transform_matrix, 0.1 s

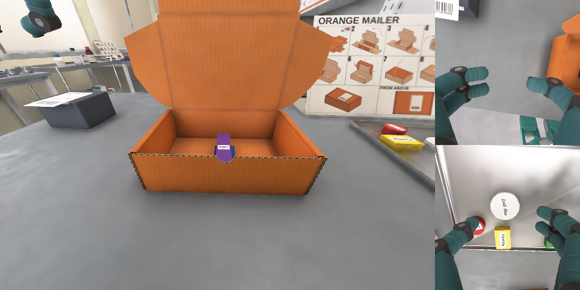R 440 -482 89, 0 -1 -100, -100 8 0, 77, tips 0 -48 146, 12 46 147, -12 47 147. L 416 247 199, 26 3 -97, 1 -100 -3, 45, tips 0 32 130, 12 -30 130, -12 -30 130. Base. Head 0 34. Camera 196 0 189, 83 0 -56, 0 -100 0
right matrix: -0.081 -0.997 -0.002 0.440 -0.997 0.081 -0.006 -0.482 0.007 0.001 -1.000 0.089; gripper: 0.077; thumb: 0.000 -0.048 0.146; index: 0.012 0.046 0.147; middle: -0.012 0.047 0.147
left matrix: 0.966 0.007 0.260 0.416 0.000 -1.000 0.029 0.247 0.260 -0.028 -0.965 0.199; gripper: 0.045; thumb: 0.000 0.032 0.130; index: 0.012 -0.030 0.130; middle: -0.012 -0.030 0.130
base: 0.000 0.000 0.000
head: -0.001 0.600

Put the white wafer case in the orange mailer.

right matrix: -0.079 -0.997 -0.001 0.441 -0.997 0.079 -0.008 -0.481 0.008 0.000 -1.000 0.086; gripper: 0.078; index: 0.012 0.047 0.147
left matrix: 0.966 0.007 0.259 0.417 0.000 -1.000 0.029 0.247 0.259 -0.028 -0.965 0.199; thumb: 0.000 0.032 0.129
head: 0.001 0.599
